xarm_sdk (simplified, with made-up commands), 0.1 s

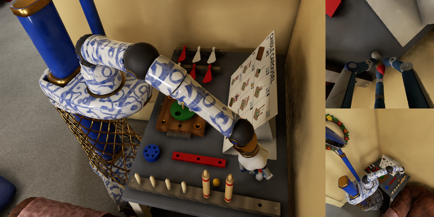R 710 -19 834, 28 18 -94, 80 50 34, 19, tips 0 -16 146, 15 9 146, -16 9 146. Base. Camera 758 -490 1694, -43 49 -75, 84 52 -14
arm.set_servo_cartesian([710.4, -18.6, 833.9, 160.4, -0.2, 122.0])
arm.set_gripper_position(111)
arm.move_thumb(0.0, -16.4, 146.4)
arm.move_index(14.8, 8.6, 146.5)
arm.move_middle(-16.0, 9.2, 146.4)
base.move(0.0, 0.0, 0.0)

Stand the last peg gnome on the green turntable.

arm.set_servo_cartesian([710.5, -18.6, 834.6, 160.4, -0.2, 122.0])
arm.set_gripper_position(17)
arm.move_thumb(0.0, -17.4, 146.4)
arm.move_index(13.8, 8.6, 146.5)
arm.move_middle(-16.0, 10.2, 146.4)
base.move(0.1, 0.0, 0.0)
